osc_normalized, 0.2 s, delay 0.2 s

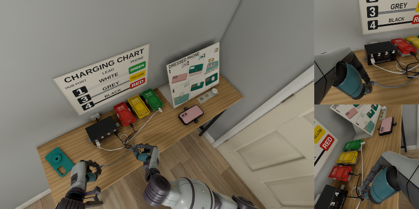R 675 -89 106, 78 35 -52, 17 -92 -35, 0, tips 22 45 153, 24 73 154, 9 56 79. L 701 115 85, 6 -44 -89, -100 -8 -3, 0, tips 22 -44 153, 25 -69 154, 8 -56 80. Base. Camera 476 12 926, 38 -35 -86, -56 -83 9

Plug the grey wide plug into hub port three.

[0.028, -0.087, -0.009, -0.057, -0.015, -0.060, 1.00, 0.000, 0.000, 0.000, 0.000, 0.000, 0.000, 0.000, 0.000, 0.000, 0.017, -0.044, 0.030, -0.050, -0.072, -0.208, 1.00, 0.000, 0.000, 0.000, 0.000, 0.000, 0.000, 0.000, 0.000, 0.000, 0.000, 0.000, 0.000]
